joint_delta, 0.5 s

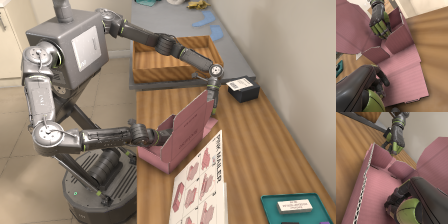R joints 58 46 -80 90 87 -29 -25, 521 -113 795, 12 19 -97, 52 82 23, 0, tips 17 50 122, 23 54 126, 7 48 123, -13 51 122, -28 53 109. L joints 65 21 -70 35 115 -71 -90, 585 143 780, 0 -14 -99, -3 99 -14, 29, tips 16 -17 107, 16 -78 108, 6 -44 74, -10 -41 66, -21 -39 60. Torso joints 400. Base. Camera 855 -857 1639, -33 71 -62, 92 39 -3

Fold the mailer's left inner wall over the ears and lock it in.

R495495495492498499499500t503532480i496478489m498492496r500500500l500501500 L506501465516530517512501t501501500i500499500m499500500r500501499l500500500 T498 B500500500
